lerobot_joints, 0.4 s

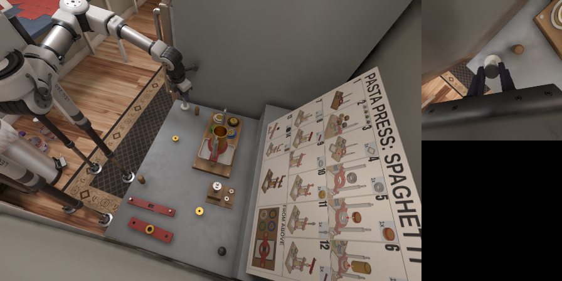R joints -103 100 100 114 97 73 108, 568 376 90, 10 19 -98, 86 -51 -1, 27. Torso joints 609. Camera 834 -251 753, -10 54 -84, 96 27 6
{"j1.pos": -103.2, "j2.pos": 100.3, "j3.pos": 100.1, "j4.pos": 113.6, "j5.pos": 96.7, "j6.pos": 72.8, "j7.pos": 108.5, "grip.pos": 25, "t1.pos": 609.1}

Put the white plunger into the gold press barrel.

{"j1.pos": -100.1, "j2.pos": 104.7, "j3.pos": 94.3, "j4.pos": 113.3, "j5.pos": 90.3, "j6.pos": 77.0, "j7.pos": 106.6, "grip.pos": 11, "t1.pos": 609.2}
